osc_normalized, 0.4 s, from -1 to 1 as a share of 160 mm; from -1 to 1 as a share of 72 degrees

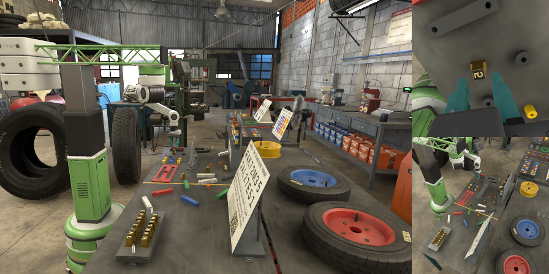R 382 344 68, 0 0 -100, 98 -19 0, 32. Base. Camera 703 -1382 588, -5 97 -25, 100 5 1

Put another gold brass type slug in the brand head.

[-0.007, 0.000, -0.026, 0.000, 0.000, 0.000, 0.32, 0.000, 0.000, 0.000]
